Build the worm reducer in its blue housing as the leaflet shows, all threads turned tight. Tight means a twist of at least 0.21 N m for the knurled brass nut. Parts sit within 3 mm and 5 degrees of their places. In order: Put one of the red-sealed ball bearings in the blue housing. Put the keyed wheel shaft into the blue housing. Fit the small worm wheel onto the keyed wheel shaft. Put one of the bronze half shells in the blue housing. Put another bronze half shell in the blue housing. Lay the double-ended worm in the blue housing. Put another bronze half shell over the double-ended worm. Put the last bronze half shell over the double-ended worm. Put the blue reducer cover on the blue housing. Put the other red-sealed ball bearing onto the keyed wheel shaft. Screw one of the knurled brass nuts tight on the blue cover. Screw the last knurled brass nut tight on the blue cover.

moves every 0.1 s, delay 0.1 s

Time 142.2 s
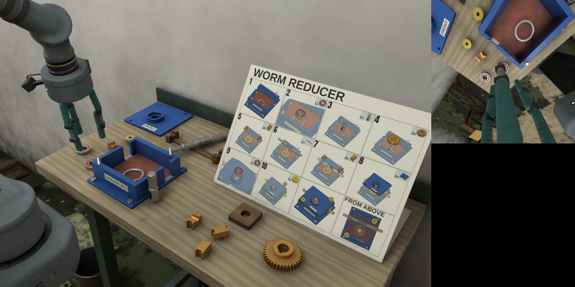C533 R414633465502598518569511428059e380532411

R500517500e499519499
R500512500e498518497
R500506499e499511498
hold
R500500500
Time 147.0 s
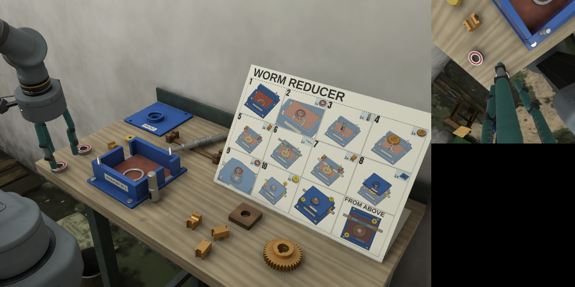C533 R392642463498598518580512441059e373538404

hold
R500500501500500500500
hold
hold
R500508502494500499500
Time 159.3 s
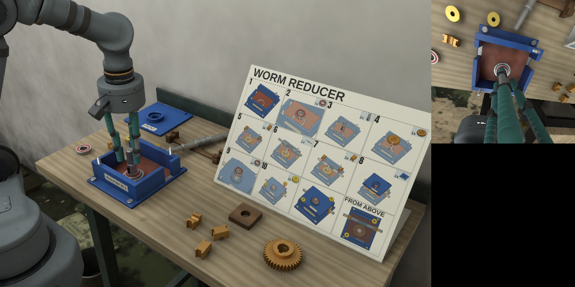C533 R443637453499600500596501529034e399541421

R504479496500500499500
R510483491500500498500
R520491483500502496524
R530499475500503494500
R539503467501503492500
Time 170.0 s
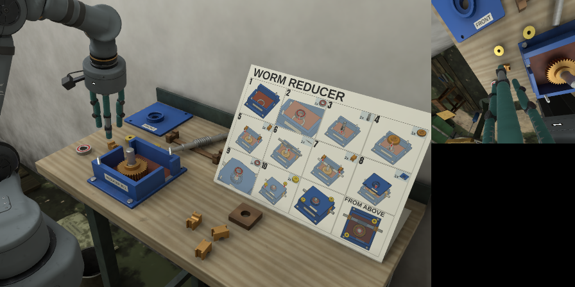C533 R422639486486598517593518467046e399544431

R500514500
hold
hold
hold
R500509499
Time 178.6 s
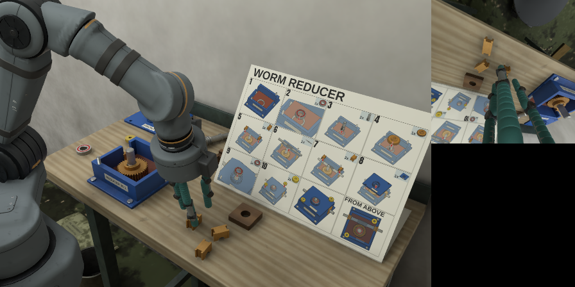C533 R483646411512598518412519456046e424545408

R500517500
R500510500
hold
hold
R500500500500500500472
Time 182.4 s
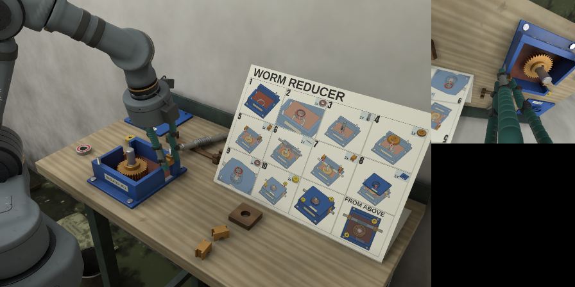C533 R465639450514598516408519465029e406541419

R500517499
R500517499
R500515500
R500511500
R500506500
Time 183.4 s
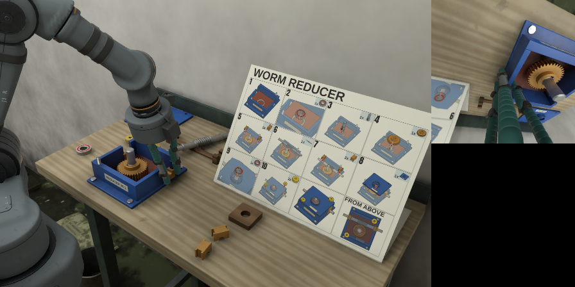C533 R465649449515597516408520465032e409543420

hold
R500493500
R500480500
R502467503501497499500
R505460507502493497500
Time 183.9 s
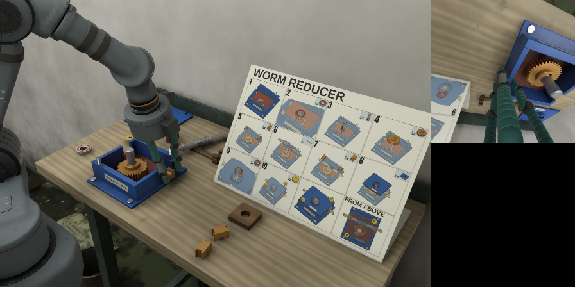C533 R466641450516597517409521464037e405541419

R509463514503486493500
R513474522504478488500
R517486527505473485513
R519496529504471482500
R521504531501469482500e509507504
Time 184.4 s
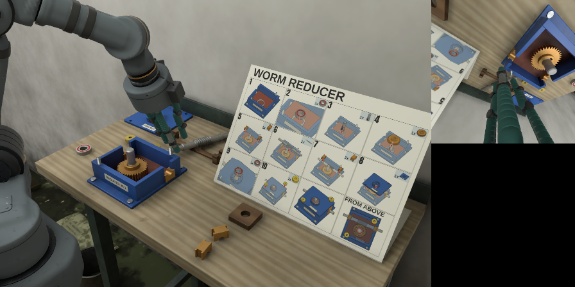C533 R472629460526592530433539437039e402540418

R521509533495466484500e519512511
R521511534489465487500
R521513533485466491500
R519513530483468496500
R517512527483470500500
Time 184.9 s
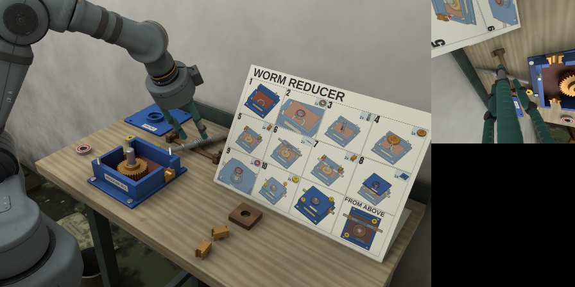C533 R483634477525592531493534406050e418547430

R516511524483472503500
R515511522484474506500
R513511521485475508500
R512510520486475509500
R510509517488479509500
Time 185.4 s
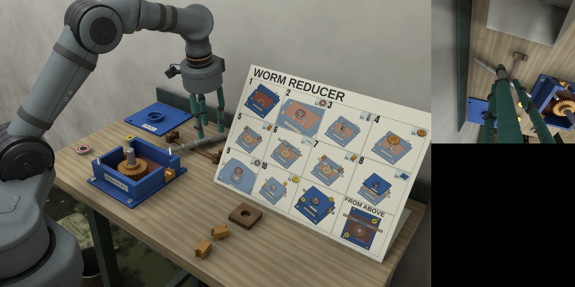C533 R492640490502600505544503410050e445561449

R507507513492485507500
R503504508496491505500
R499500504499496502500
hold
hold
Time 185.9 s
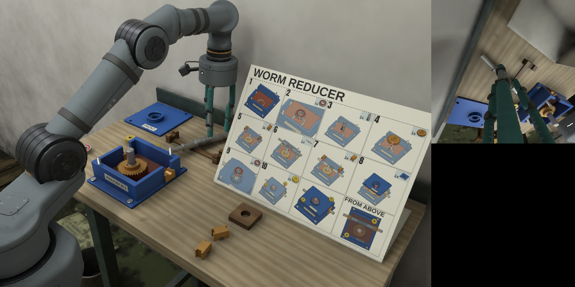C533 R494642494495600496558500418050e456569456

hold
R499510500500500501500
R498519501
R498522501e496509504
R498520501
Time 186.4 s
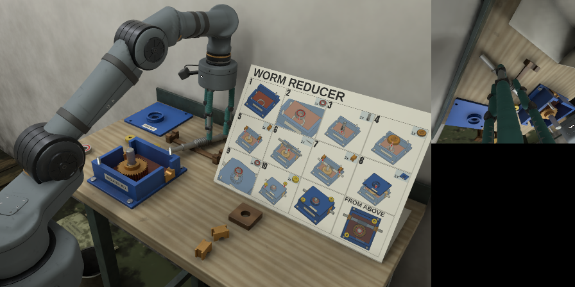C533 R493647494494600496558500418050e455571457

R499511500
R500504500
hold
R500500500500500500468
hold
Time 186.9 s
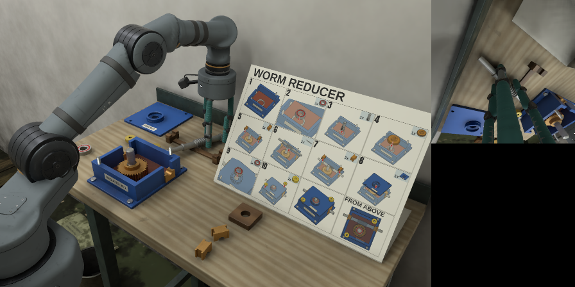C533 R493651494494600496558500418048e455572457

hold
hold
hold
hold
hold
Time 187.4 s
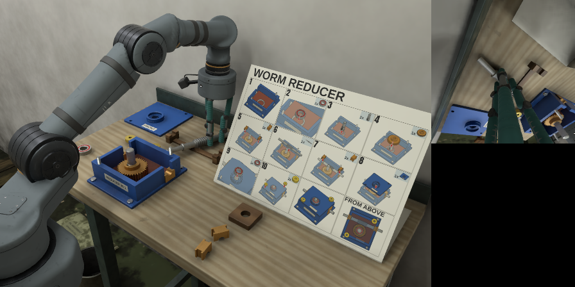C533 R493651494494600496558500418029e455572457

hold
hold
hold
R500487500
R500473500
R500458500
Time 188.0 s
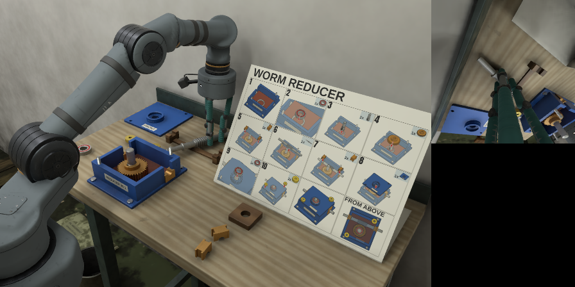C533 R493646494494600496558500418028e455570456

R500449499
R499446499501499500500
R497449498503496499500
R491456496506490497500
R486466493510484494500
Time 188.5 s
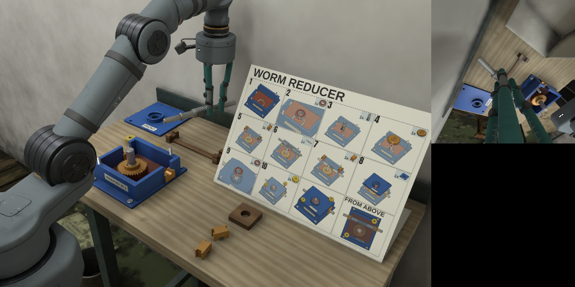C533 R493622494497600499562501421028e455562451

R481479491512481491500
R479489490512479488500
R479497490511478487500e443472465
R479501490510477486500
R477504488508475484500
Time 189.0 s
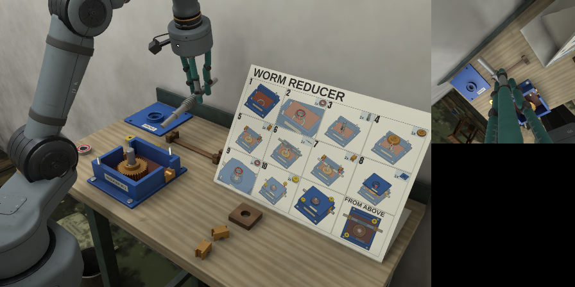C533 R482615490513596525587500451028e425543431

R475506486506473483500
R471509484500470484500
R468512482494467484500
R467514482489467488500
R468513482484468492500
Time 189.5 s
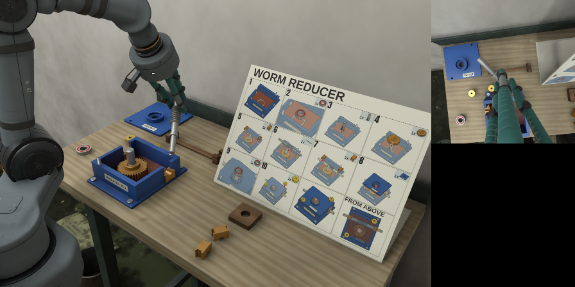C533 R467620482524589539596472504028e404538417

R471513483481471497500
R474512485480474501500
R476512486481475503500
R477512486482475505500
R478514487484476506500
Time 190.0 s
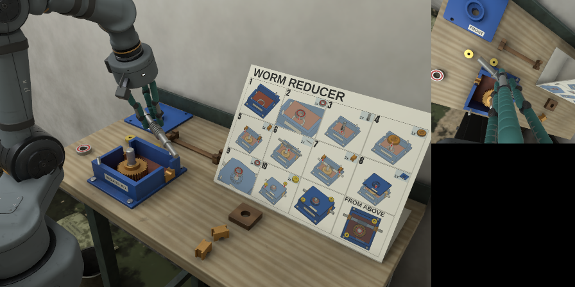C533 R452627474511598517578481560028e407538420

R480518488486479506500
R486522491490486504500e507503518
R493521495494493502500
R497513498
hold
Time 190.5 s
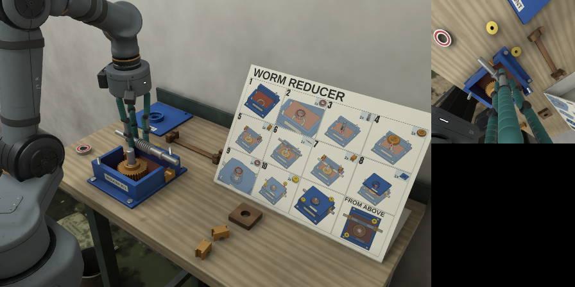C533 R444638469500600500559500581028e411539427

R500499500500500500500
R500498500
hold
hold
R500500499500499499500
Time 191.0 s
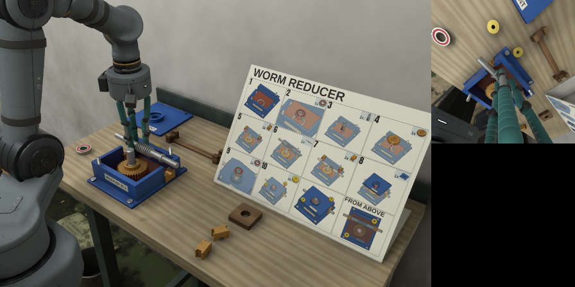C533 R444638470500600500559500581028e411540427

R500501499499499499500
R500504499499499500500
R500508500
R500509500
R500508499
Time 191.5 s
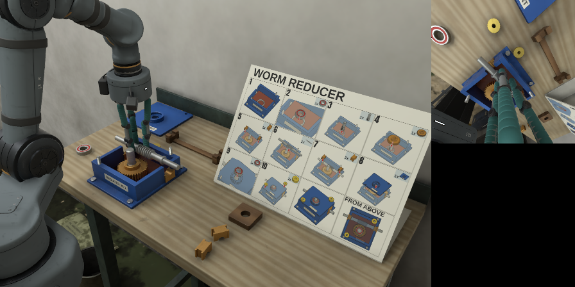C533 R444641469500600500558501582028e412540429

R500507499
R500508499
R500508500
R500508500
R500505500
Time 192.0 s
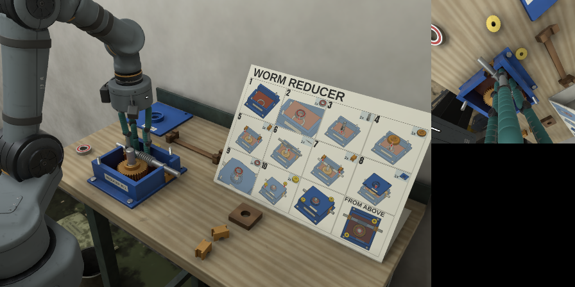C533 R444646469500600499558501581028e414541431

hold
hold
R500503500500500500510
R500503500500500500507
R500502500
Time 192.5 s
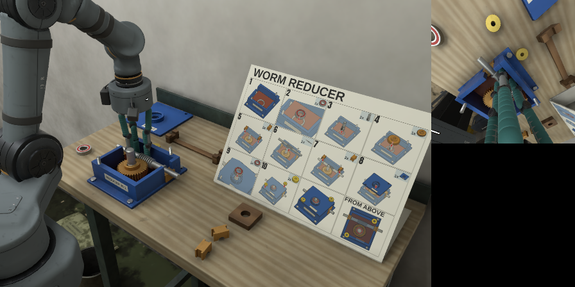C533 R444647469500600500558500581032e414541431

hold
R500494499
R500482499
R500469500
R500457499
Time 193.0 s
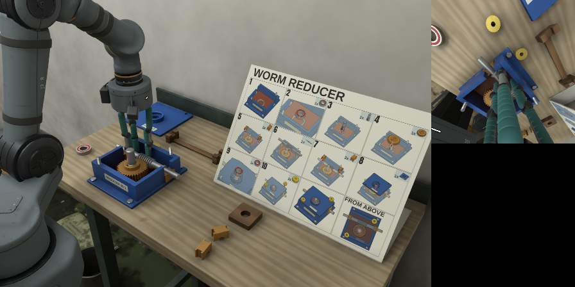C533 R444640469500600500558500581035e412540428

R502455495500501500500
R507462488501502499500
R513475477501504499511
R521490464502506498500
R526503454503508498500e490500478
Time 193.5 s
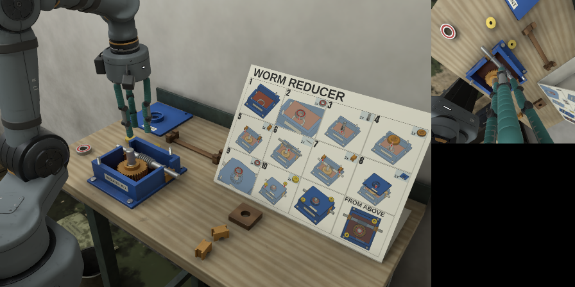C533 R448624462502600502562497579038e408538416

R529509448503509497500e490501482
R530512445503509497500e491501491
R531514444503509498500e495501502
R531515444503510498500e505500510
R531515445503509498500e517499510
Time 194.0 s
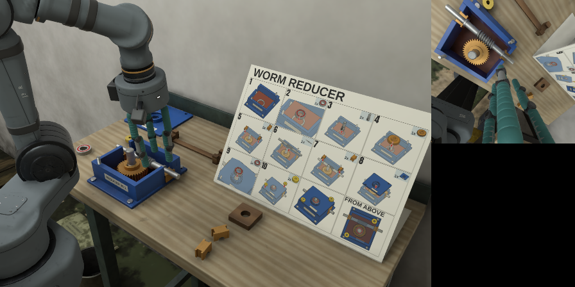C533 R464629433507599509573489567046e405538413

R531516445503509499500e529498504
R531517445504509499500
R530517446504509499500
R528516449504509500500
R524514457503507500500
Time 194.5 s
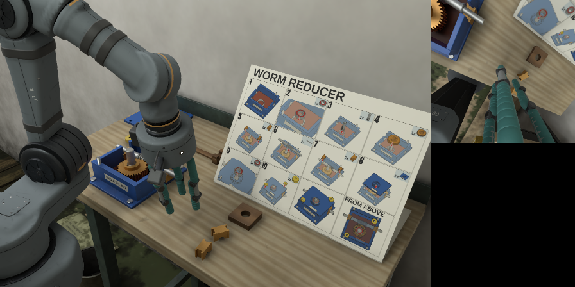C533 R481639401511598517584482551046e426538409

R518510469502505500500e527500478
R511506481500504499500e514498482
R504503491500502499500e503499490
hold
R499499501
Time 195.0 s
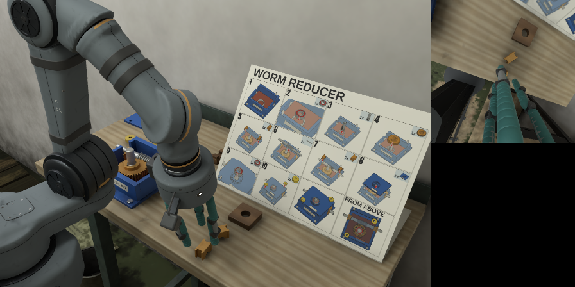C533 R486642392512598519587481546046e434538401

hold
R501504499
R499512500
R499517501500500501500
R499518501
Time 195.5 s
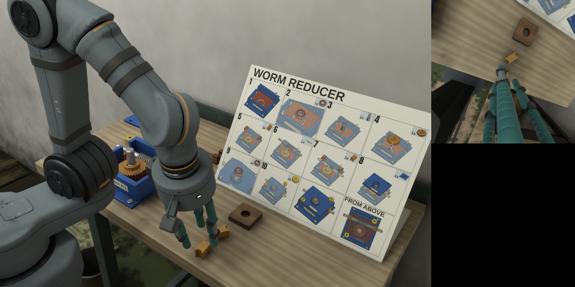C533 R486646392511598519587481546046e436538400

R499514500
hold
R500501500
hold
R500500500500500500472
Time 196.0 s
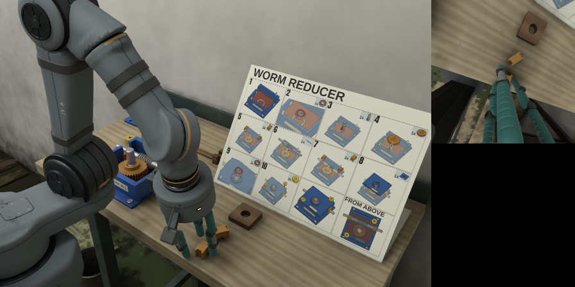C533 R486650392511598519587481546046e439538398

R500500500
hold
hold
hold
hold
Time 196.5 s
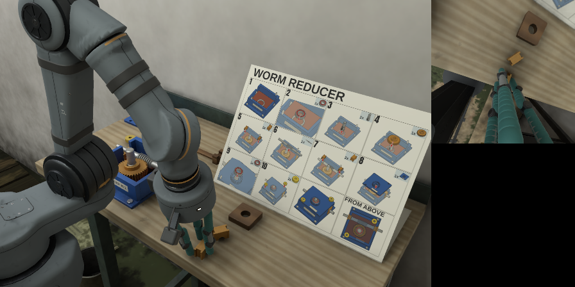C533 R486650392511598519587481546029e439538398

hold
hold
hold
hold
R499488503
R495476508499500500500
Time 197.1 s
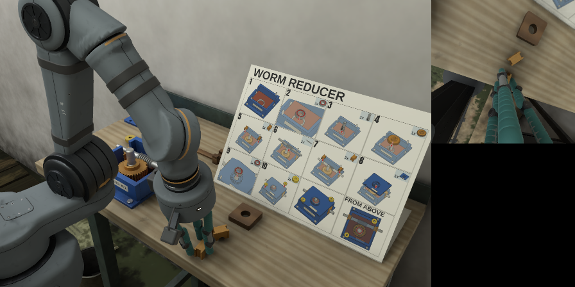C533 R486648392511598519587481546029e437538399

R487474519498500501500e468499524
R479478532497501502500e463500529
R471481544496502503500e455500528
R467482550495502503500e451500522
R465482553496502502500e453500514
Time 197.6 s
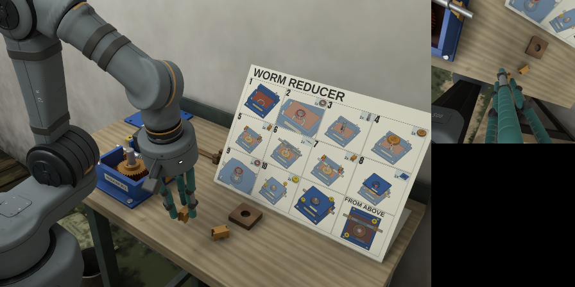C533 R474636411509599512589487544029e415538413

R465483554497502502500e459499508
R465484554499502502500
R465485554500502501500
R465485555501502500500
R465486555503502499500
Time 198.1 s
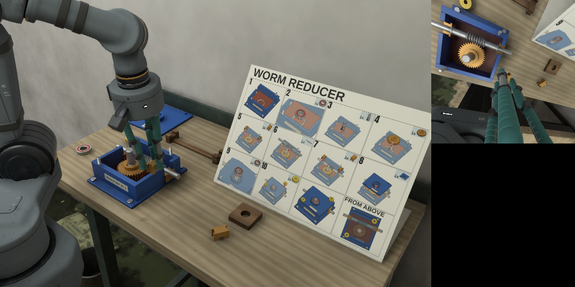C533 R455627440508599507591490541028e397538414

R465487556505502499500
R465488556506502499500
R467493552506502498500
R471500546506502498500
R479513534
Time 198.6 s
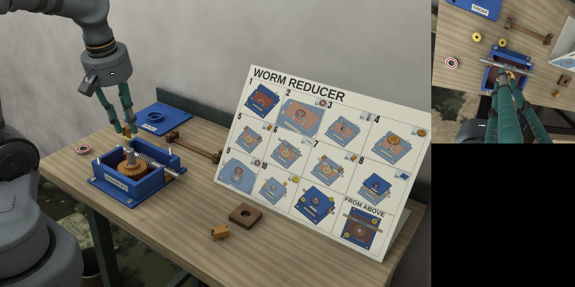C533 R437623469512598514592483536028e391538415

R488523522503501500500
R494527511
R498525504502500500500
R500515500
hold
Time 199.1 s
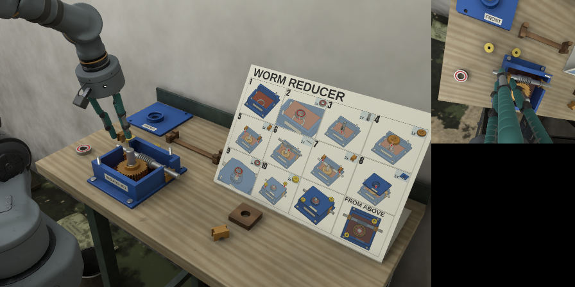C533 R434634475512598517592482535028e392538419

hold
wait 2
R501501500500500499500
R500502500
R500503500500500499500
R500505499
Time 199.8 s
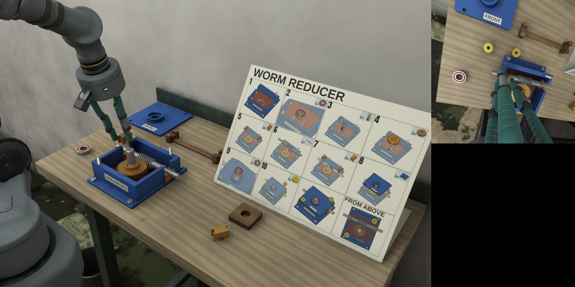C533 R434635475514598517592481535028e392538419

R500506499
R500505500
R500505500
R500506500
R500508500
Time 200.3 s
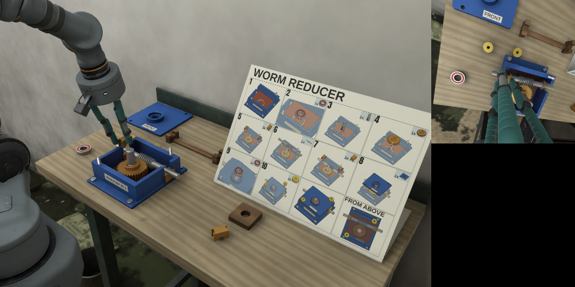C533 R434638475514598517592481535028e393539420

R500509500
R500508500
R500506500
hold
R500501500
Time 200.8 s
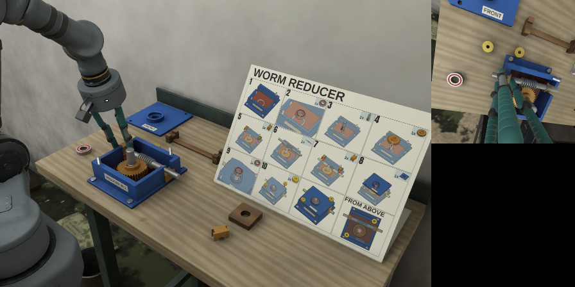C533 R434642475514598517592481535028e394539422

hold
hold
R500501500500500500510
R500501500500500500508
hold
hold
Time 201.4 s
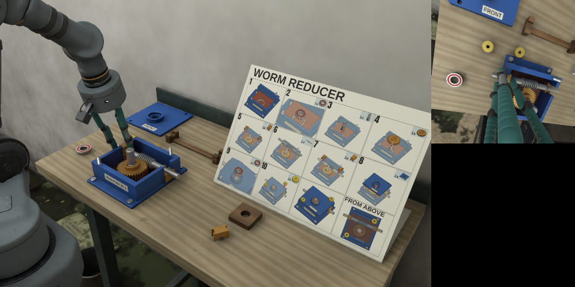C533 R434642475514598517592481535037e394539422

R501493500
R501481500
R503468497500502500500
R506460492500505501500
R513463484500510502500e493499488
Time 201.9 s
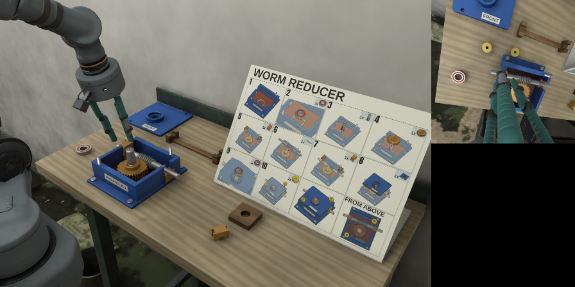C533 R435630473514598517593481532037e391538416

R523474475501516503500
R531489465502522504509
R538502457502527505500
R541510453502530505500
R543512451502532504500
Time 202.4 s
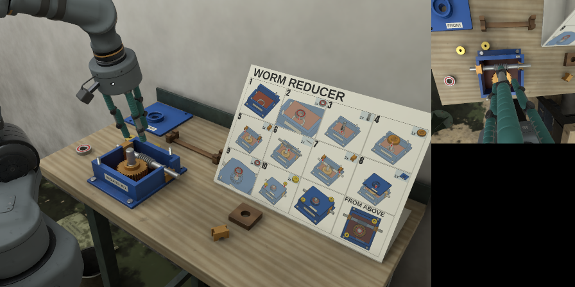C533 R452625454513598516599488490046e393538413

R543514450502532503500
R543515450502531503500
R543516451501531502500
R543516452501531501500
R541516452502531501500
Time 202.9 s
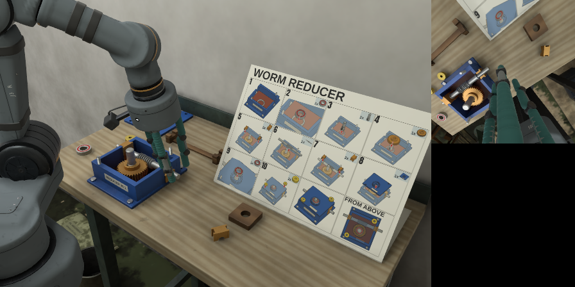C533 R477634424516598511573496432046e409538415

R541516452502530500500
R539516455502528499500
R534514462502525499500
R527511470501519499500
R519507480501513499500
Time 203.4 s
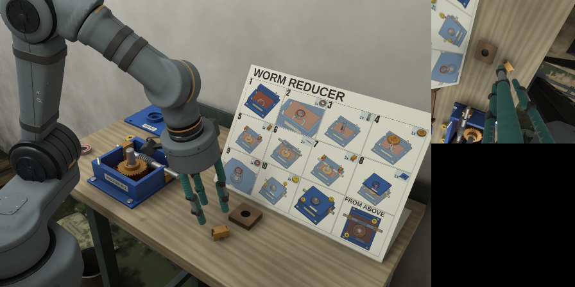C533 R494641404520598508538500407046e429540410

R511504489500508499500
R504501495
hold
hold
hold
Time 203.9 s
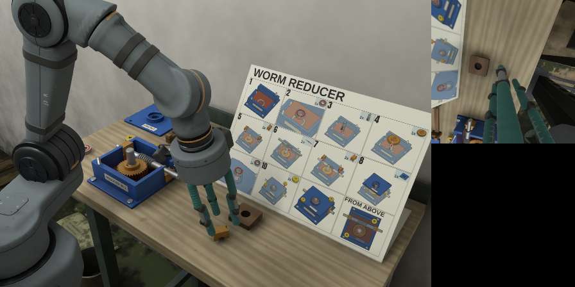C533 R496642401521598506531499405046e431540409

R500509500
R500517500501499500500
R500519500
R500516500
R499510500
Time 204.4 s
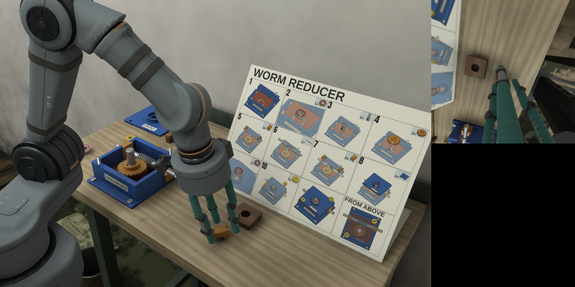C533 R497649401521598507532500405046e435542408

Re499504500
R500500500
R500499501500500500472
hold
hold
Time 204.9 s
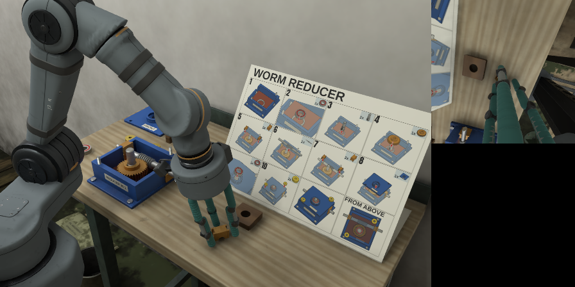C533 R496650401521598507532500405039e435543408

hold
hold
hold
hold
hold
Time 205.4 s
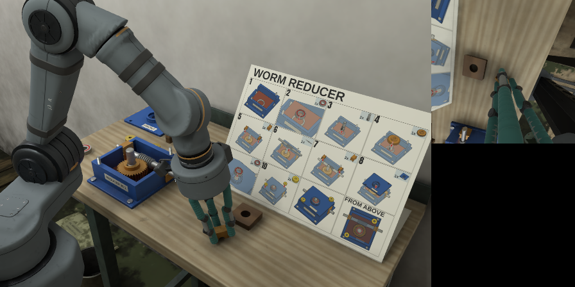C533 R496650401521598507532500405029e435543408

hold
hold
R498494503500499500500
R495488507500497499500
R489486517501494498500
R482485528501491497500
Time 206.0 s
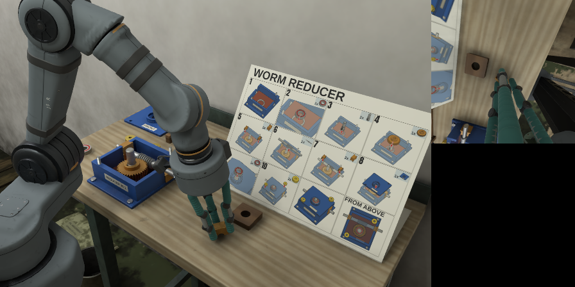C533 R495647404522597508535500406028e430541410

R475483539502487496500
R469481547502484495500
R467481551501483497500
R466483552499483500500
R466486551498483503500
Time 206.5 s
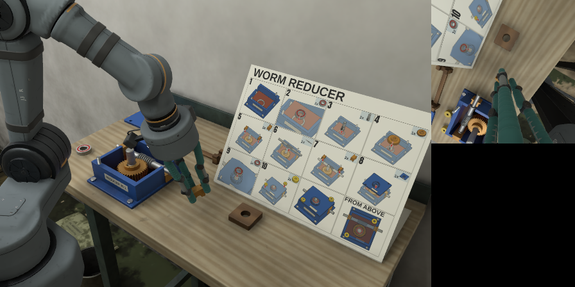C533 R480637427525596516558498419028e408539415

R468489547498484504500
R474491538498487504500
R481494529499490504500
R489501518500494503500
R495507509500497501500
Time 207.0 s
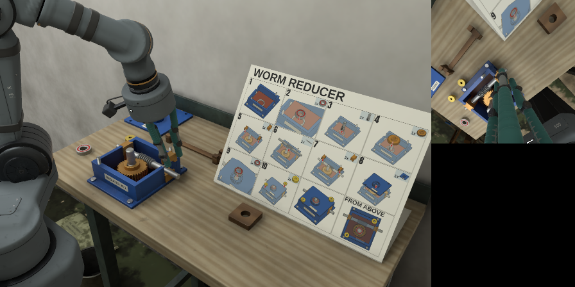C533 R466633449515598516577499436028e404539417

R498506503
hold
hold
hold
hold
R500501499501499500500
